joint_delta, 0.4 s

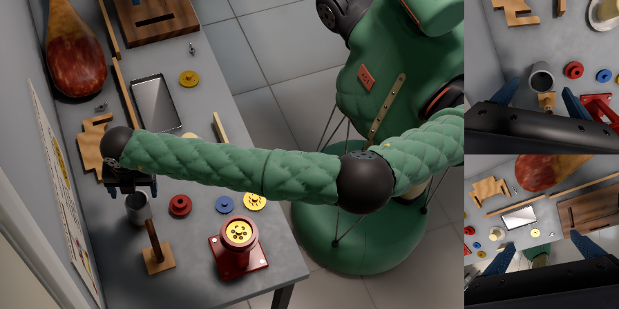R joints -5 122 25 107 -54 96 -133, 595 -495 346, 0 0 -100, -34 -94 0, 110. L joints 122 9 -122 78 128 -74 112, 851 -93 134, 0 0 -100, -84 54 0, 85. Torso joints 500. Camera 1048 578 1439, -30 -41 -86, -82 57 1

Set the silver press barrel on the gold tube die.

L495501499504495510506500
